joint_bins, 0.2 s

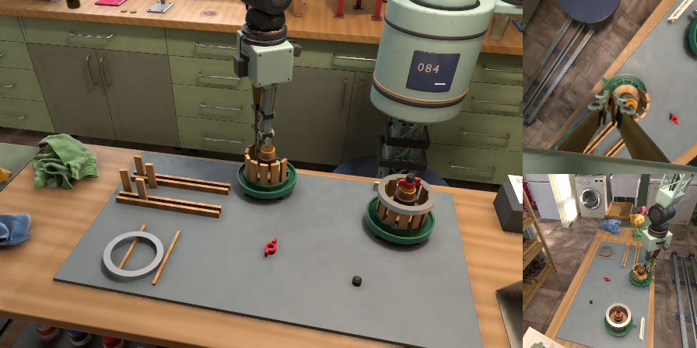R joints 41 46 120 0 13 19, 525 -427 114, 0 0 -100, 86 50 0, 6. Torso joints 149. Camera 1368 -293 687, -77 -12 -62, -17 99 1

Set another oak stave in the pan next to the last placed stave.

128 128 128 128 128 128 30 128
